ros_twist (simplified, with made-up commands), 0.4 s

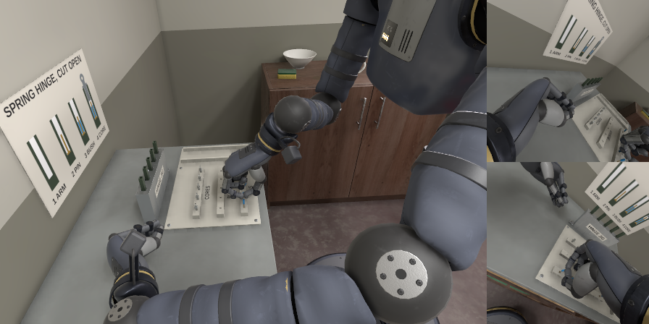R 416 40 38, 0 0 -100, 100 -2 0, 0, tips 17 39 107, 19 52 108, 6 43 74, -10 40 66, -22 39 59. L 592 139 68, -37 -86 -34, -92 40 0, 0, tips 14 -39 123, 22 -48 125, 4 -49 125, -12 -51 122, -28 -53 110. Base. Camera 436 547 499, -4 -81 -58, -100 7 -3

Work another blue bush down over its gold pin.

right_twist: {linear: {x: 0.000, y: 0.001, z: -0.003}, angular: {x: 0.00, y: 0.00, z: 0.00}}
right_gripper: {position: 0.000}
right_thumb: {thumb_x: 0.000, thumb_y: -0.002, thumb_z: -0.002}
right_index: {index_x: 0.001, index_y: -0.003, index_z: -0.001}
right_middle: {middle_x: 0.000, middle_y: 0.000, middle_z: -0.004}
right_ring: {ring_x: 0.000, ring_y: 0.000, ring_z: -0.003}
right_little: {little_x: 0.000, little_y: 0.000, little_z: 0.000}
left_twist: {linear: {x: 0.000, y: 0.000, z: 0.000}, angular: {x: 0.00, y: 0.00, z: 0.00}}
left_gripper: {position: 0.000}
left_thumb: {thumb_x: 0.000, thumb_y: 0.000, thumb_z: 0.000}
left_index: {index_x: 0.000, index_y: 0.000, index_z: 0.000}
left_middle: {middle_x: 0.000, middle_y: 0.000, middle_z: 0.000}
left_ring: {ring_x: 0.000, ring_y: 0.000, ring_z: 0.000}
left_little: {little_x: 0.000, little_y: 0.000, little_z: 0.000}
cmd_vel: {linear: {x: 0.000, y: 0.000}, angular: {z: 0.000}}
